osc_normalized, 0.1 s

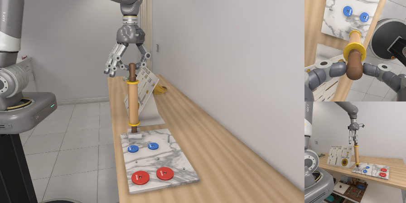R 543 84 349, -1 0 -100, -86 -50 0, 25, tips 0 -26 158, 30 95 176, 0 22 160, -30 99 175. Camera 649 -740 516, -2 93 -35, 100 2 0

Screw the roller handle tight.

[0.002, 0.001, -0.003, 0.000, -0.006, 0.021, 0.87, 0.000, -0.018, 0.008, 0.000, 0.000, 0.000, 0.000, 0.026, 0.009, 0.000, 0.000, 0.000]
